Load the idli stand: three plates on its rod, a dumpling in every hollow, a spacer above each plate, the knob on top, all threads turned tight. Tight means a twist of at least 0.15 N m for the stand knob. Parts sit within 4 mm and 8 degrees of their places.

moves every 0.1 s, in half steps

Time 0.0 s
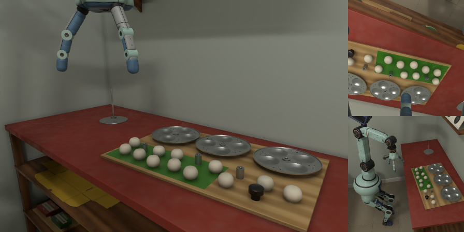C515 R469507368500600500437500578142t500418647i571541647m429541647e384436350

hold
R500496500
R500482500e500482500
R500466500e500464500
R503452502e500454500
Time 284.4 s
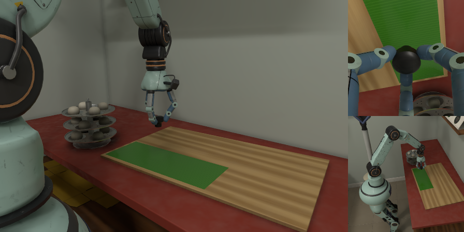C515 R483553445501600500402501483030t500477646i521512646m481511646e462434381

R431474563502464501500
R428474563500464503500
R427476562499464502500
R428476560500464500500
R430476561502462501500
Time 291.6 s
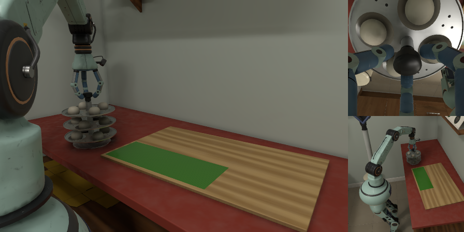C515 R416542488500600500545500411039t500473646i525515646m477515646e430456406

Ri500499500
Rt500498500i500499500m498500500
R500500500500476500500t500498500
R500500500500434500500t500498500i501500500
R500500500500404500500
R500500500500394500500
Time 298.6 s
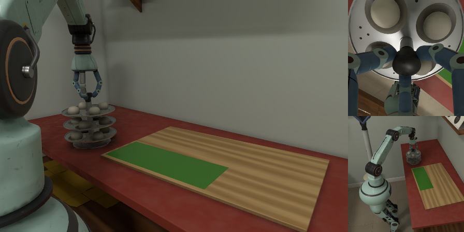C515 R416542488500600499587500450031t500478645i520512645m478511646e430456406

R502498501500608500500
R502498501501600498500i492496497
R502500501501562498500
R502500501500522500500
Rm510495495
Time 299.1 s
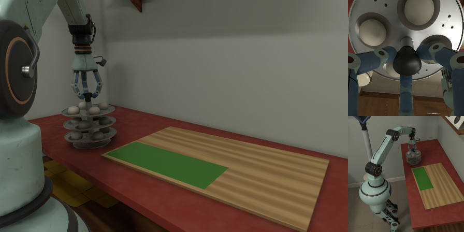C515 R416542488500600500544500410031t500478645i521512646m479512646e430456406

hold
Rt500503499i493498498m508496497
Rt500501499i498499499m503499499
Rt500499500i501500500m499501500
Rt500497500i503501500m497502500
R500500500t500497500
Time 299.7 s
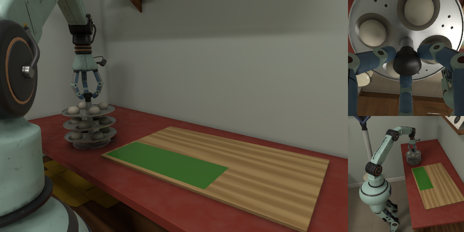C515 R416542488500600500544500410034t500477645i522512646m477513646e430456406

Ri502501500m499501500
R500500500500492500500
R500500500500454500500t500498501i501501500m499501500
R500500500500414500500t500497501
R498500499500396500500
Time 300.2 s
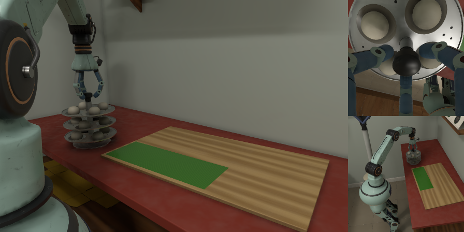C515 R416542488500600500572500430040t500473646i524514646m475514646e430457406

R500500500500394500500t500498501i501501501
R500500500500392500500
R500500500499394502500
R500500500499392502500t500499500
R500500500500394500500
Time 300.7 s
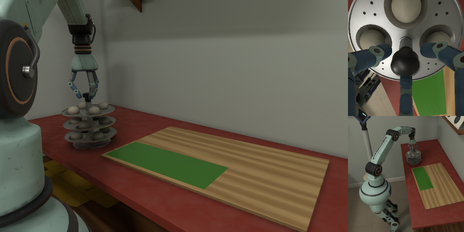C515 R416542488500600500597500524042t500471647i526515647m475515646e430456406

R500500500500394500500
R500500500500392500500
R500500500499392502500
R500498500499392502500
R500500500500392500500
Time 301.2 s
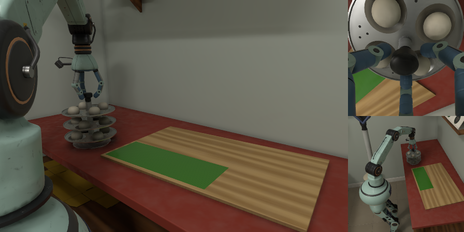C515 R416542488500600500530500595043t500470646i526515647m475515646e430456406

R500500500500392500500
R500500500500394500500
R500500500500394500500
R500500500500394500500
R500500500500392500500
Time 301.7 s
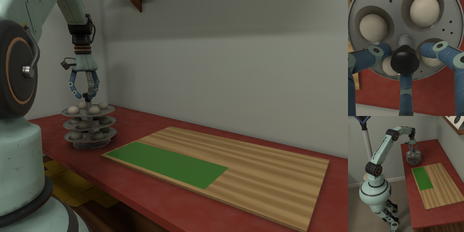C515 R416542488500600501435500576043t500470646i526515647m475515646e430456405

R500500500500392500500
R500500500498392499500
R500500500498392499500
R499500502500394500500
R500500500499392502500
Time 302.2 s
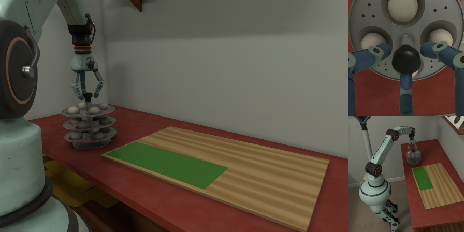C515 R416542488500600500401500484043t500470646i526515647m475515646e430456406

R500500500499392502500
R500500500500394500500
R500500500500394500500
R500500500500392500500
R500500500500398500500i499499500
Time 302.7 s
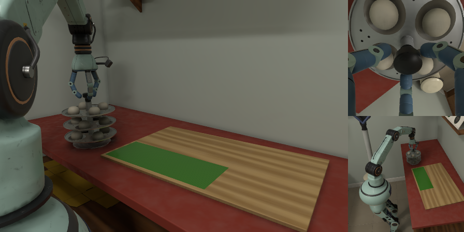C515 R416542488500600500461500408043t500470646i526515647m475515646e430456406

R500500500500438500500t500504499i494497498m504497499
R500502500500478500500t500501500i499500500m499500500
Rt500503499i496498498m504498499
Rt500500501i501501501m499501501
R500500500t500504501i500500501m503499501
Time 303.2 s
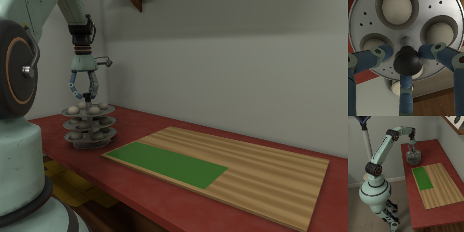C515 R416542488500600500489500401038t500473646i523514646m477514646e430456406

Ri501501501m502498501
Rt500505500m504498500
Rt500506500m504497500
Rt500506500m501500500
Rt500502499i498498499m502499499
Rt500504498i493496498m507496497
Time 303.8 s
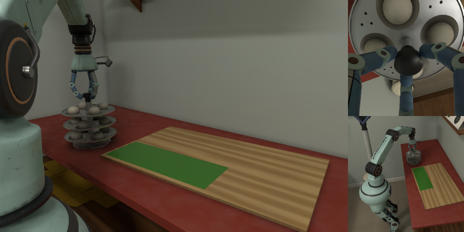C515 R416542488500600500488500401033t500478647i523514647m479513647e430456406

Ri494496498m506496497
Rt500505498i494496498m507495497
Ri493496498m508495497
Rt500506497i493496497
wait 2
R500500500500546500500
R500500500500590500500
R500498500500606500500i492497497m508494496
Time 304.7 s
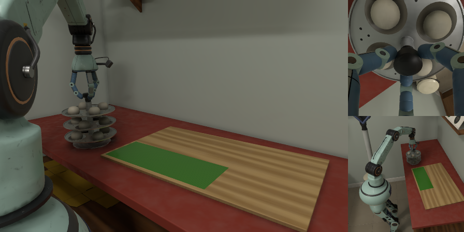C515 R416543488500600500448500415031t500478646i523513646m480512646e430456406

R500498500500608500500t500508497i491496497m509494496
R500500500501608498500i489496496m510493495
R498498499501608498500t500509496
R498498499500608500500
R497498500500608500500
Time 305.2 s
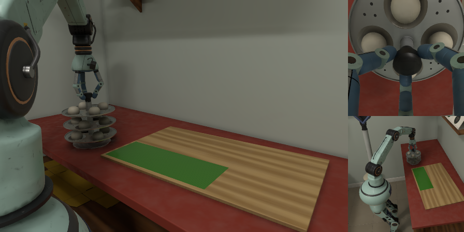C515 R416543488500600500400500500031t500478646i522512646m480511646e430456406

R497498500500608500500
R497498500501606498500
R497498503501608498500
R497498503502608501500
R497498503502608501500
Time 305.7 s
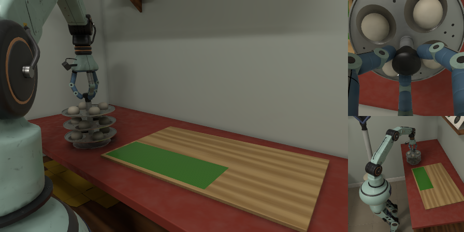C515 R416543488500600500447500585031t500477647i522512646m480510646e430456406

R497498503501608498500
R497498503501608498500
R497498503502608501500
R497498503502608501500
R499498504501606498500i492497497
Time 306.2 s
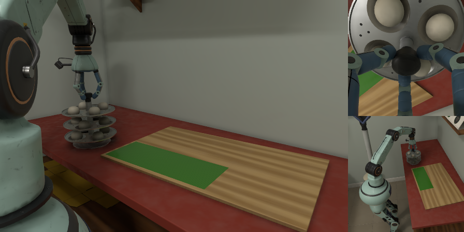C515 R416543488500600500545500589031t500477647i521512646m479510646e430456406

R499498504501608498500
R499498504501608498500
R499498504501608498500
R499498504503606500500
R499498504503608500500
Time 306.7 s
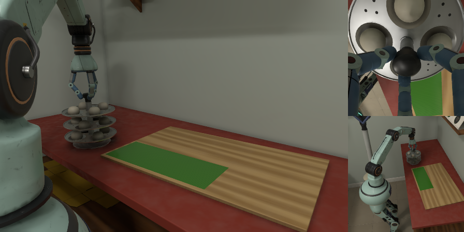C515 R415543488500600500600500508031t500478646i520513646m478510646e429456406

R502498504500608500500i493495497
R502498504500606500500
R502498504501608498500
R502496501501608498500
R502498501501600498500
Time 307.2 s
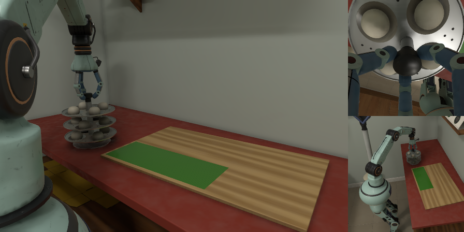C515 R415543488500600499560500420031t500478646i521513646m479511646e430457406

R502498501500562500500i493494497m512494495
R502496501500524500500
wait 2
Rt499507497i494495497m509495496
Rt500502499i498498499m503498499
Rt500499500i501501500m499501500
Rt500497500i503502500m497502500
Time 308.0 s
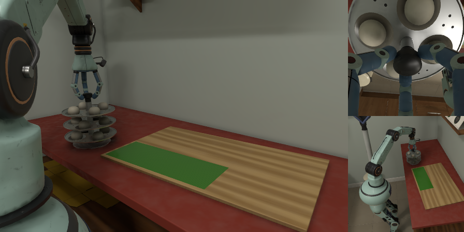C515 R416543488500600499544499410033t500478646i522513646m478512647e430457406

Rt500495500i504502500m496502500
hold
Rt500496500i501500500
hold
R500502500500492500500t500498500m500501500
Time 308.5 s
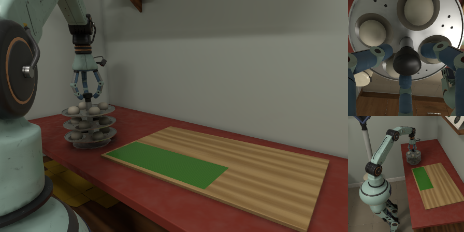C515 R416542488500600499544500410042t500472646i525515646m474514647e430457406

R500502500500454500500
R500500500500414500500
R500500500500396500500
R500500500500394500500
R500500500499390502500i501500500
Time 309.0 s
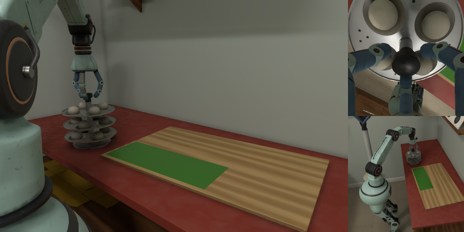C515 R416543488500600500593499464042t500471646i525515646m475515647e430457406

R500500500499392502500
R500500500500392500500
R500500500500394500500
R500500500499392502500
R500500500499392502500
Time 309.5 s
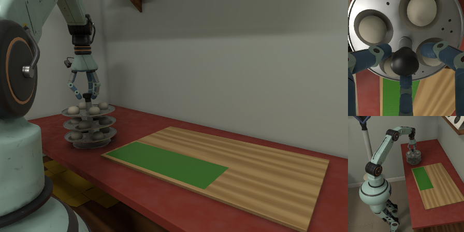C515 R416543488500600500580500560043t500471646i526515646m475515647e430457406

R500500500500392500500
R500500500500394500500
R500498500500394500500
R500498500499392502500
R500500500499392502500
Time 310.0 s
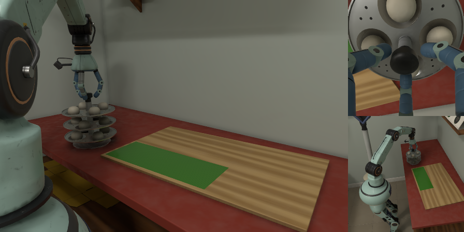C515 R416542488500600500490500599043t500471646i526515646m475515647e430456406

R500500500500394500500
R500500500500394500500
R500500500500392500500
R500500500500392500500
R500500500500390500500
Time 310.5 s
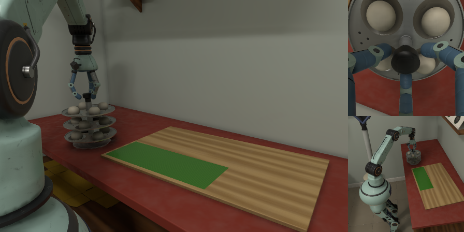C515 R416542488500600500410500544043t500471646i526515646m475515647e430456406

R500500500500392500500
R500500500500394500500
R500500500500392500500
R500500500500394500500
R500500500500392500500
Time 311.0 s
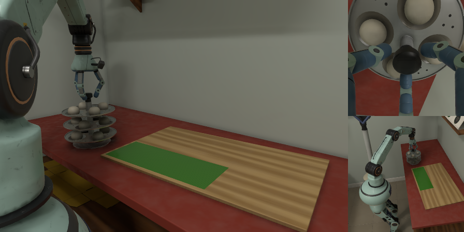C515 R416543488500600500415500447043t500471646i526515646m475515647e430456406

R500500500500392500500
R500500500500392500500
R500500500500400500500i499500500m501499500
R500500500500438500500t500504499i495497498m506497498
R500502500500478500500t500499500i499500500m501500500
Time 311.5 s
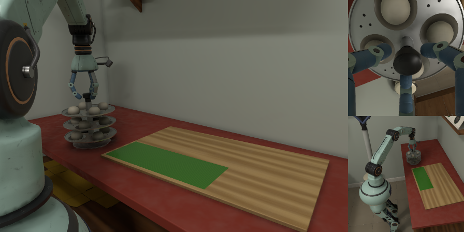C515 R416543488500600500487500401041t500471646i525514646m476514647e430456406

Rt500503499i496498499m504498498
Rt500499501i501501501m498501501
Rt500503501i497498501m503498501
Rt500503501
Rt500505500i496498500m504498500
Rt500506500i500500499m501500500
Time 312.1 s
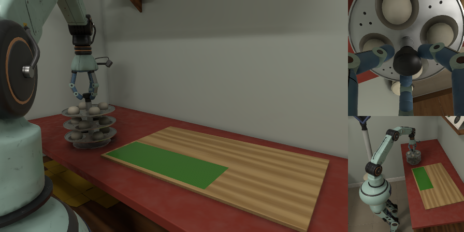C515 R416543488500600500489500401034t500475647i522513647m478512647e430456406

Rt500505500i500500499
Rt500501500i497499499m503498499
R500500500t500503498i492495498m508495497
Rt500506497i488493496m512493495
Rt500508496i487492495m514492494
Ri488493495m513493494
Ri488494495
Rt500508497
hold
R500500500500508500500
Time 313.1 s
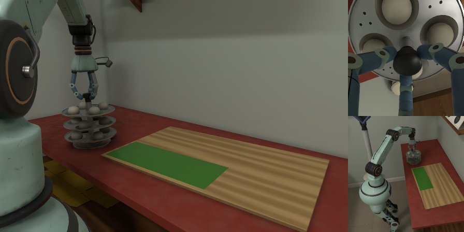C515 R416543488500600500488500401031t500478646i521512647m480512647e430456406

R500500500500546500500
R500500500500586500500
R500500500500602500500
R500500500500608500500
R499498502500608500500
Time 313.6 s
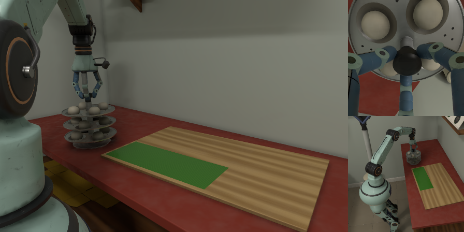C515 R416543488500600500418500443031t500478646i522511647m480512647e430456406

R499498502501608498500
R499500502501606498500
R499500502500606500500i486496495
R499498502500608500500
R499498502500608500500
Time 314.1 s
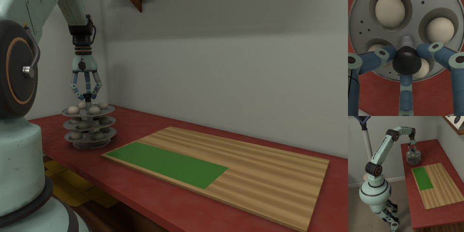C515 R416543488500600500408500539031t500477647i522511647m481511647e430456406

R497498500501608498500
R497498503501608498500i486497495m511494495
R497498503502608501500
R497498503502606501500
R497498503501606498500
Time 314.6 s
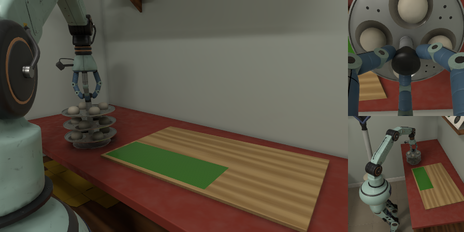C515 R416543488500600500486500599031t500477647i521511646m480510647e430456406

R497498503501608498500
R497498503501608498500
R499498504500606500500
R499498504502606501500
R500498503503608500500t500510496i490496496m514496495
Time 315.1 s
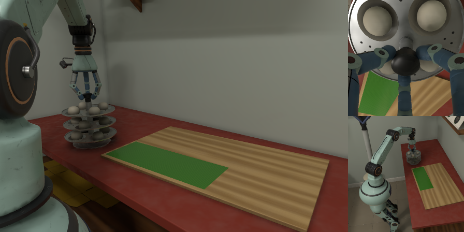C515 R416543488500600500577500564031t500477647i520512646m478510647e430457406

R500498503501610498500
R500498503501608498500
R500498503501608498500
R500498503500606500500
R500498503500608500500
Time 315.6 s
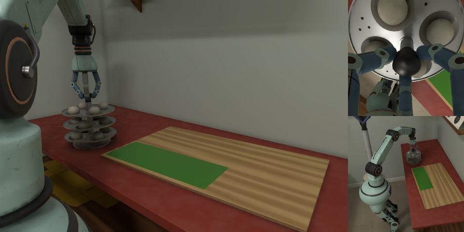C515 R415543488500600499595500468031t500478646i520512647m479511647e430457406

R500498503501608498500
R502498501501606498500
R502498501501600498500
R502498501500562500500i489494495m514494494
R502498501500522500500
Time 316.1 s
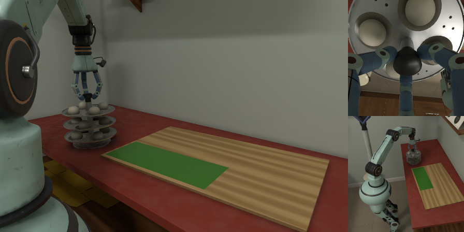C515 R416543488500600499545500410031t500479646i521512647m479512647e430457406

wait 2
Rt500506498i491496497m511496496
Rt500502499i497498499m504498499
Rt500499500i501501500m499501500
Rt500497500i503502500m497502500
Rt500495500i504502500m496502500
Rt500493500i505502500m496502499
Rt500495500i503501500
